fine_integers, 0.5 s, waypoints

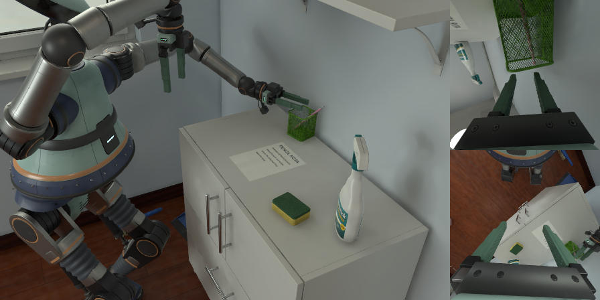R 345 50 341, 0 0 -100, 0 100 0, 80. L 634 430 124, 96 -27 -4, 27 96 3, 38. Camera 834 -922 846, -28 78 -56, 94 33 -1
34474,4971,34142,-17,-31415,-6,8000,63397,43029,12449,2429,15915,-1918,3808

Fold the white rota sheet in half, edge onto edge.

34409,4955,34176,-22,-31426,-7,8000,60355,39939,14234,3674,18663,-1007,7958
